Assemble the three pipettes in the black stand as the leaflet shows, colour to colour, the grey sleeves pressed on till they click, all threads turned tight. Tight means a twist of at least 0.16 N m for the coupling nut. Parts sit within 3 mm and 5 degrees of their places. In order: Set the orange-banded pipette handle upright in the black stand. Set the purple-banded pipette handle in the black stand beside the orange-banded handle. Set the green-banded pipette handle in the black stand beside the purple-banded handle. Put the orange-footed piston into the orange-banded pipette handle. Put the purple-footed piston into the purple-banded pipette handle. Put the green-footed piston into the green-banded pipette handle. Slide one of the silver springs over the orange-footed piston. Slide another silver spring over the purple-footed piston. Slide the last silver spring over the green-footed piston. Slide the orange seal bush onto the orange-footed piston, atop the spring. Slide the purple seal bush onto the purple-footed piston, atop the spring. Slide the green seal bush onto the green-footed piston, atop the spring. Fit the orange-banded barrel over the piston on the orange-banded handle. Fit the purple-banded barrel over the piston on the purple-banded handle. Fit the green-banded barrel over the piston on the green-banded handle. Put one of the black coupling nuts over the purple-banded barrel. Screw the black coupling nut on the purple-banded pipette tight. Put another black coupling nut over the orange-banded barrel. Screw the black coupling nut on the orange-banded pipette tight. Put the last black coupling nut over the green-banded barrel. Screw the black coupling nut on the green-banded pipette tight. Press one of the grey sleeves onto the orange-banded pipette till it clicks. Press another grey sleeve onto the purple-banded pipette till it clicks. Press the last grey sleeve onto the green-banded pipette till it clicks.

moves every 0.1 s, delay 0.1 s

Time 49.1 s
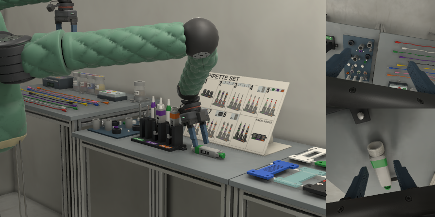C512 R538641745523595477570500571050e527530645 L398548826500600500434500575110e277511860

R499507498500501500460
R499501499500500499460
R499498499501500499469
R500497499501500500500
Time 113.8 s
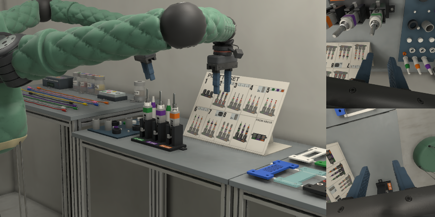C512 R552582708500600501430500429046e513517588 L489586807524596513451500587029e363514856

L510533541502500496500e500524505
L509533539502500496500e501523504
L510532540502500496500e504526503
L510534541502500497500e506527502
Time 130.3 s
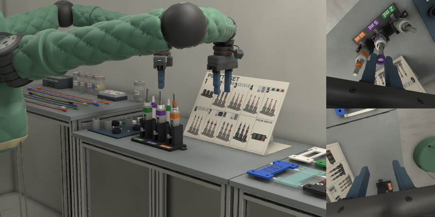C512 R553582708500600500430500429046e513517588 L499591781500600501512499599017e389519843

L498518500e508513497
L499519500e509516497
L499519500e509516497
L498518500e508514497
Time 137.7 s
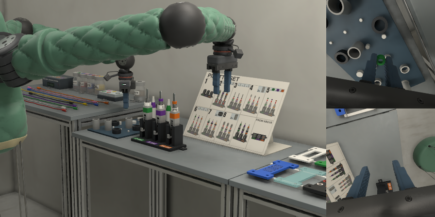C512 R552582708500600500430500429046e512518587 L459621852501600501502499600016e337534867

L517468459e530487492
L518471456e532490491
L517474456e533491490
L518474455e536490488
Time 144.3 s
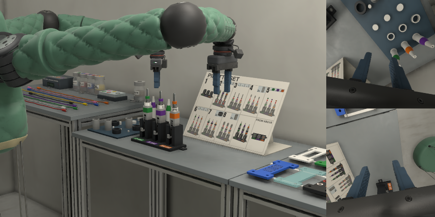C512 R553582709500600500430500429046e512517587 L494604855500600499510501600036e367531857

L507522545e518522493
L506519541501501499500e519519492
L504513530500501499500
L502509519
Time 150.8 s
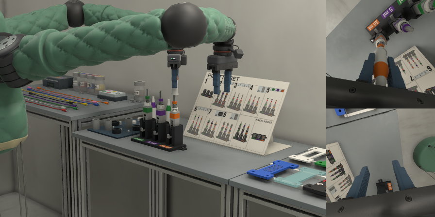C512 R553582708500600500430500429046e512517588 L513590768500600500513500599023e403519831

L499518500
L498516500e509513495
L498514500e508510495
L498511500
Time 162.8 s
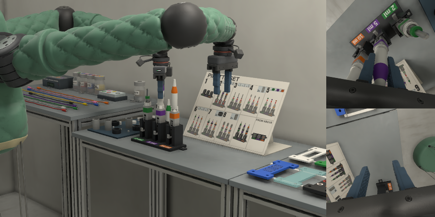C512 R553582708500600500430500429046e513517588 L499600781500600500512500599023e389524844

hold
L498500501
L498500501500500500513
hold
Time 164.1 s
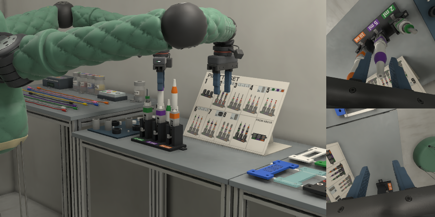C512 R553582708500600500430500429046e512517588 L499589781501600500512500599036e388518843

L502454524e497486498
L503467538
L503490547
L503510550
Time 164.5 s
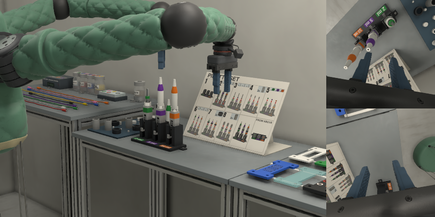C512 R553582708500600500430500429046e513517588 L500569793501600500512500599036e382511845

L504523549e500520506
L504527549
L503529547
L503530546
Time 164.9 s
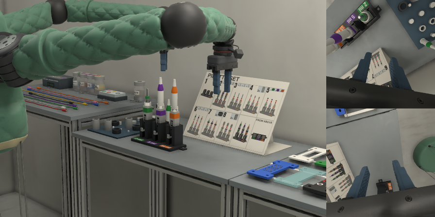C512 R553582709500600500430500429046e512517588 L502578812500600500512500599036e379516848

L503529547e505523502
L503530548e508521500
L504530548
L504530546
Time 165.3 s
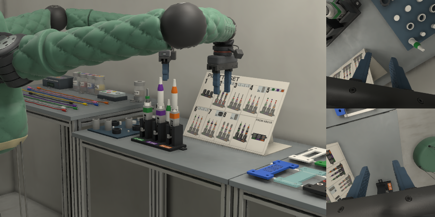C512 R553582708500600500430500429046e512517587 L504593834500600500512500599036e377526851

L503530548
L503529546
L503527543e517522493
L503524539
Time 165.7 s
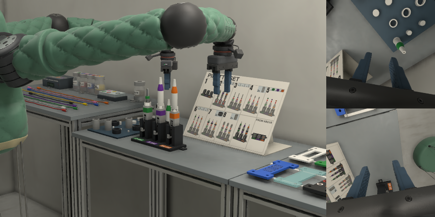C512 R553582709500600500430500429046e512517587 L505604852500600500512500599036e378534852

L502517530
L500511518
L499504509
hold
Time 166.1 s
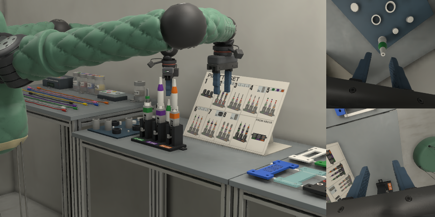C512 R553582708500600500430500429046e512517587 L507613865500600500512500599036e380539851

hold
hold
L499504500
L499510500
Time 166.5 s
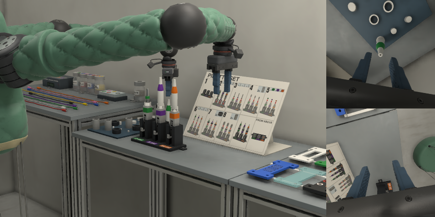C512 R553582708500600500430500429046e512517587 L507613865500600500512500599036e380539851

L498519500
L498527500
L498532500e515521492
L498533500
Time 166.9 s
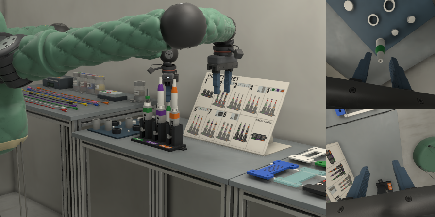C512 R553582708500600500430500429046e512517587 L507621865500600500512500599036e381544851

L498531499
L498528499
L499520499
L499512500
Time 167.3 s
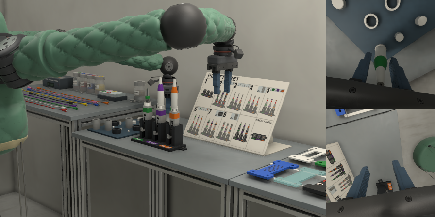C512 R553582708500600500430500429046e512518587 L507636865500600500512500599036e383552850

L499505500
hold
hold
L498498500500500500464
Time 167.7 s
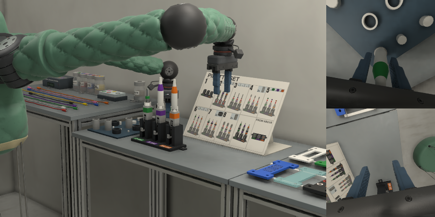C512 R553582708500600500430500429046e512518587 L507639865500600500512500599036e383553850

hold
hold
hold
L498495500
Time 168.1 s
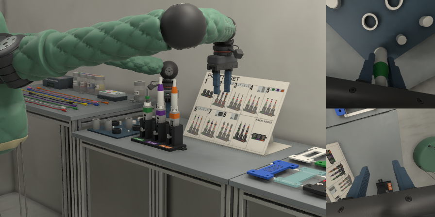C512 R553582708500600500430500429046e512518587 L507639865500600500512500599023e383553850

L498489500
L498477499e509494495
L498464498e508485495
Re505498510 L497454493e505481497
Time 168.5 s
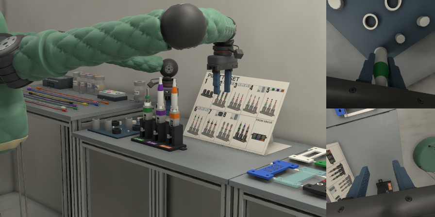C512 R553582709500600500430500429046e512517587 L507633865500600500512500599023e382548851

L494449486e502480499
L490454477e499481500
L489455469
L486463461
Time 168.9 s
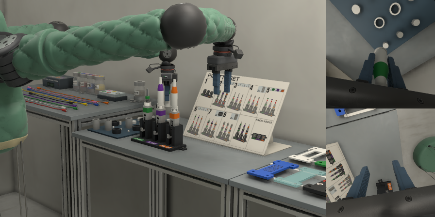C512 R553582708500600500430500429046e512517587 L504613858501600500512499599023e377536853

L484469457
L483472455e500486499
L484473454
L484474454
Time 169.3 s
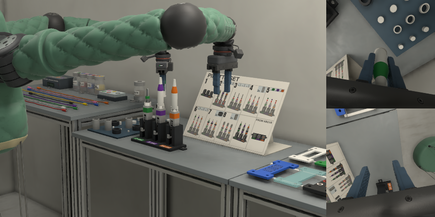C512 R553582708500600500430500429046e512517587 L499601840501600501512499599023e372528855

L484474454
L484474455e505486495
L484473454
L483473453
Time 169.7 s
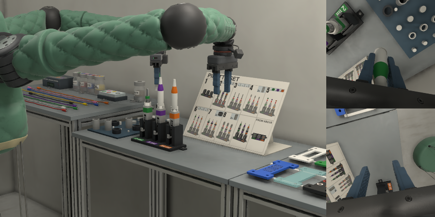C512 R553582708500600500430500429046e512517587 L494592823500600501512499599023e370523855

L483474454
L484478456e509489493
L485484459e511491492
L489493468e512497493
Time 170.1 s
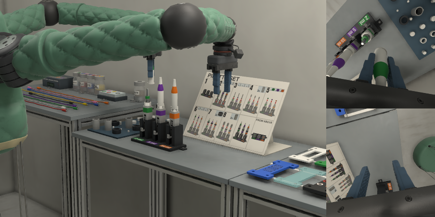C512 R553582708500600500430500429046e512517587 L487582804500600501512499599023e370516853

L493505483
L497509495
hold
hold
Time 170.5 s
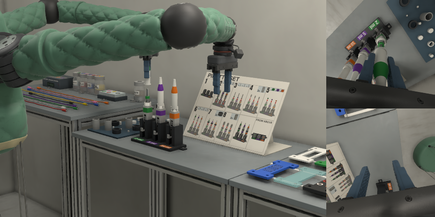C512 R553582708500600500430500429046e513517588 L485582795500600500512500599023e372515852

hold
hold
hold
L498504500
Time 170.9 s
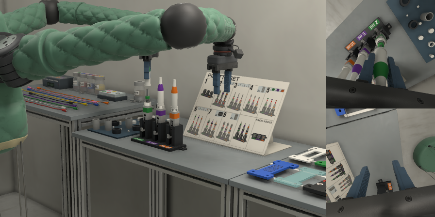C512 R553582708500600500430500429046e512517587 L485583795500600500512500599023e372516852

L498511501
L498518501
L499520501
L499521500
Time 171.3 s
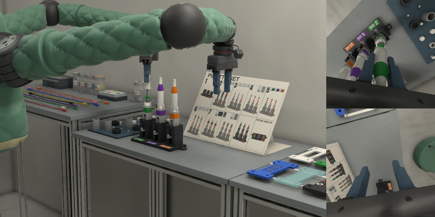C512 R553582708500600500430500429046e513517588 L485589795500600500512500599023e372520853

L498519500e510511497
L498517500
L498514500
L498512500
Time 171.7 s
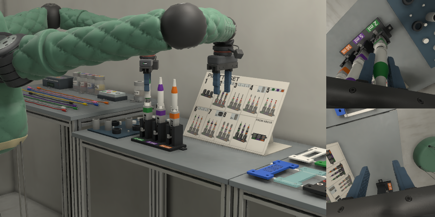C512 R553582708500600500430500429046e512517587 L485597795500600500512500599023e373523853

L499510500
L499506500
hold
L498501500
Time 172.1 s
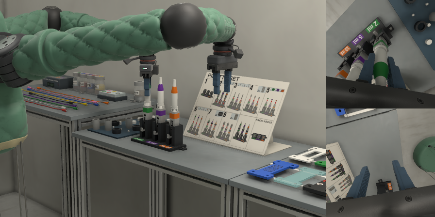C512 R553582708500600500430500429046e513517588 L485600795500600500512500599023e374524853

hold
hold
L498500500
L498500500500500500513
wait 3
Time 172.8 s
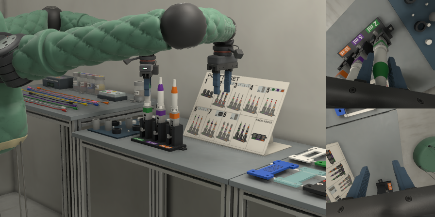C512 R553582708500600500430500429046e513517588 L485601795500600500512500599036e374525853

L498497500
L498492500
L498484500
L499471500e504490496
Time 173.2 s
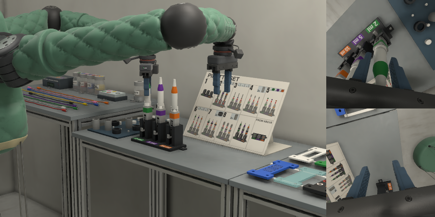C512 R553582708500600500430500429046e513517588 L485599795500600500512500599036e373524853

L499458500e503483495
L497449501500501501500e502479494
L494448503501503502500e501480494
L489459506501507505500e501485495
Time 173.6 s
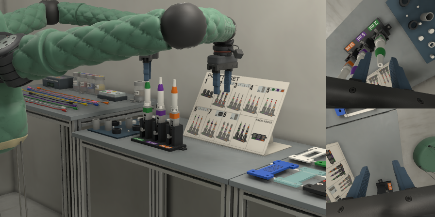C512 R553582708500600500430500429046e512517587 L484579796499600501514499599036e371514852

L483473509501511507500e501491497
L480493512502514509500e502499499
L479509513503515509513
L478522513504515510500
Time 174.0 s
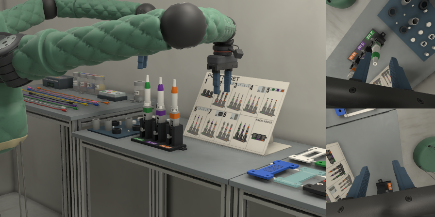C512 R553582708500600500430500429046e513517588 L478574799489599504530500595036e369510852

L478527512504515510500
L479531512505515509500e507513500
L478534512505515509500e507513500
L478535512506515508500e507513500
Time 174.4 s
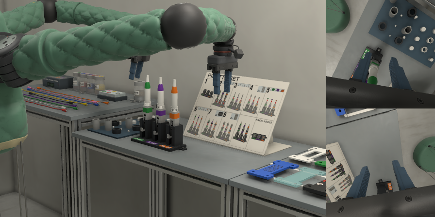C512 R553582708500600500430500429046e512517588 L468588805476596515553500585049e369515853

L479534513506515508500e507513500
L479535513506516508500e507514500
L480535513507515507500e508513499
L479536513508515507500e508514499
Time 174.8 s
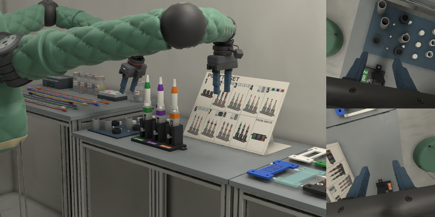C512 R553582708500600500430500429046e513517588 L460603810470591529570500571049e369519854

L479535513508515506500e507513499
L479539512507515506500e508515499
L482542511507514505500e509517499
L486543508506511503500e513521497
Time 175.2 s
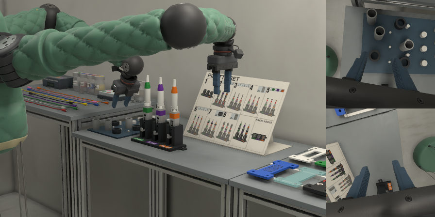C512 R553582708500600500430500429046e513517588 L453618815470585543583500556049e370522854

L490542506504507502500e513523497
L494531503502503501500
L497520501
L499507500
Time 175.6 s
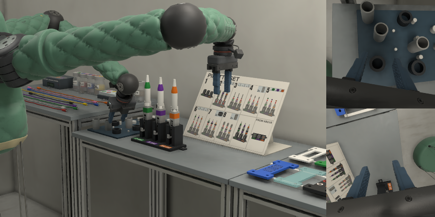C512 R553582709500600500430500429046e513517588 L450634817472582550587500549049e373530854

hold
L498499500
hold
L499499500
